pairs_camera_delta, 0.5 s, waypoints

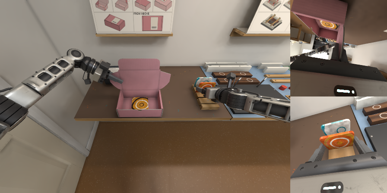R 346 -46 615, -3 -29 96, 100 -2 2, 89. L -124 -82 551, 82 38 43, -1 -74 68, 3. Base. Head 0 47. Camera 480, 0 -68 -73

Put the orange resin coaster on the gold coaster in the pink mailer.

R: position x=-9 y=-38 z=-57 rotation rx=+0.1 ry=+0.5 rz=+0.4 grip=-10 | L: position x=-1 y=+1 z=+0 rotation rx=+0.0 ry=+0.0 rz=+0.1 grip=-2 | base forward=+0 left=+0 turn_left=+0.0 | head pan=-0.8 tilt=-0.8
